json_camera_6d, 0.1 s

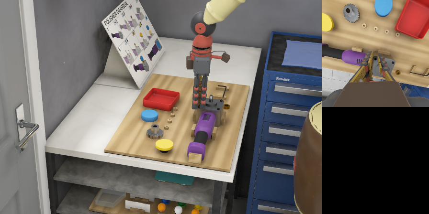R 127 -17 1817, -2 88 48, -4 -48 88, 15. Base. Camera 943, 2 -88 -48
{"arm": {"position": [0.127, -0.017, 1.817], "rotation": [-0.999, -0.001, -0.041, -0.035, -0.477, 0.878], "gripper": 0.015}, "base": [0.000, 0.000, 0.000]}

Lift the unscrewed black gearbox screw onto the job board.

{"arm": {"position": [0.127, -0.017, 1.817], "rotation": [-0.999, 0.005, -0.049, -0.046, -0.478, 0.877], "gripper": 0.000}, "base": [0.000, 0.000, 0.000]}
